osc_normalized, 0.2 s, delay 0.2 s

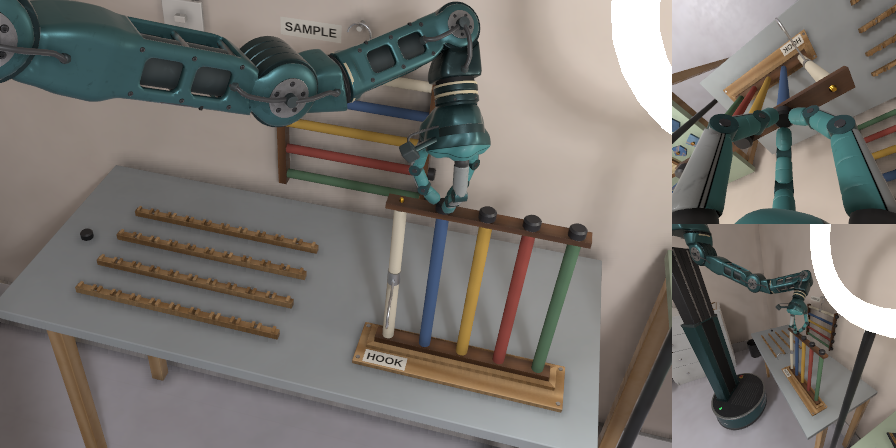R 617 -140 1072, 0 0 -100, 44 90 0, 15, tips 0 -16 152, 13 8 152, -14 8 151. Base. Camera -49 -744 1759, 47 61 -64, 80 -59 2

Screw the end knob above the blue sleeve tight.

[0.001, -0.005, 0.001, 0.003, -0.001, 0.611, 0.67, 0.000, -0.023, 0.003, 0.020, 0.012, 0.001, -0.017, 0.014, 0.002, 0.000, 0.000, 0.000]
